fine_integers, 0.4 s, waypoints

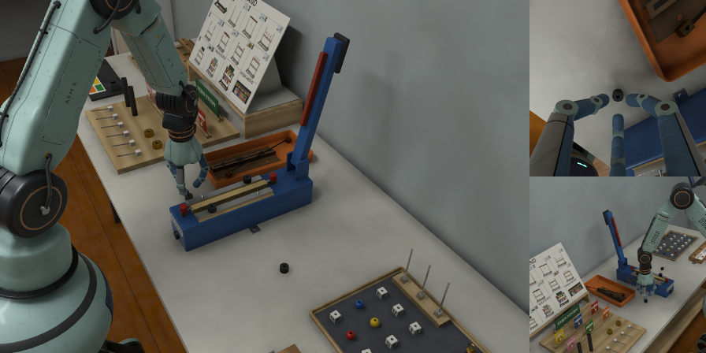R 333 192 49, 0 0 -100, 40 -92 0, 29, tips 0 -23 146, 19 11 146, -19 12 146. Base. Camera 13 -769 863, 39 68 -62, 87 -49 0
33299,19205,4884,30755,6377,-75,2872,0,-2262,14644,1920,1097,14625,-1910,1159,14627,0,0,0

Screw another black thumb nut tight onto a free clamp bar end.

33379,19226,1617,30766,6374,-59,2880,0,-2292,14687,1938,1030,14617,-1860,1201,14620,3,2,0
